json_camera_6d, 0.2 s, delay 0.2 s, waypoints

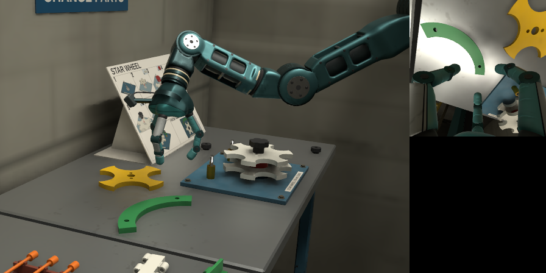R -79 38 1223, -5 97 26, 40 -22 89, 76, tips 0 -46 152, 40 23 152, -40 23 153. Base. Camera 485, 5 -96 -26
{"arm": {"position": [-0.079, 0.038, 1.223], "rotation": [-0.914, -0.144, 0.379, 0.403, -0.218, 0.889], "gripper": 0.076, "thumb": [0.000, -0.046, 0.152], "index": [0.040, 0.023, 0.152], "middle": [-0.040, 0.023, 0.153]}, "base": [0.000, 0.000, 0.000]}

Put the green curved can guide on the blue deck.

{"arm": {"position": [-0.089, 0.029, 1.215], "rotation": [-0.853, -0.172, 0.492, 0.519, -0.197, 0.832], "gripper": 0.077, "thumb": [0.000, -0.047, 0.152], "index": [0.040, 0.023, 0.152], "middle": [-0.040, 0.023, 0.153]}, "base": [0.000, 0.000, 0.001]}
